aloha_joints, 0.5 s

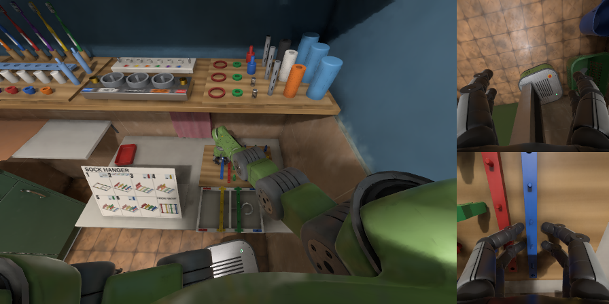R joints -12 51 -3 22 156 83 91, 624 -80 824, 1 0 -100, 22 97 0, 28, tips 19 -21 147, 18 23 147, -18 23 147, -18 -21 147. L joints 90 -52 63 82 38 -114 103, 83 441 871, 0 0 -100, 91 -42 0, 126, tips 18 74 147, 18 -74 147, -18 -74 147, -18 74 147. Torso joints 818. Base. Head -12 54. Camera 101 -13 1654, 57 -12 -81, -20 -98 0
[1.564, -0.905, 1.098, 1.434, 0.661, -1.991, 1.800, 1.00, 0.018, 0.074, 0.147, 0.018, -0.074, 0.147, -0.018, -0.074, 0.147, -0.018, 0.074, 0.147, -0.210, 0.890, -0.055, 0.391, 2.729, 1.445, 1.591, 0.22, 0.019, -0.021, 0.147, 0.018, 0.023, 0.147, -0.018, 0.023, 0.147, -0.018, -0.021, 0.147, 0.818, 0.000, 0.000, 0.000, -0.202, 0.949]

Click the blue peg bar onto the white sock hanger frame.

[1.570, -0.905, 1.098, 1.435, 0.664, -1.993, 1.794, 1.00, 0.018, 0.074, 0.147, 0.018, -0.074, 0.147, -0.018, -0.074, 0.147, -0.018, 0.074, 0.147, -0.211, 0.739, 0.098, 0.506, 2.665, 1.595, 1.535, 0.00, 0.019, 0.012, 0.131, 0.018, -0.021, 0.124, -0.018, -0.021, 0.123, -0.018, 0.022, 0.123, 0.817, 0.000, 0.000, 0.000, -0.201, 0.949]
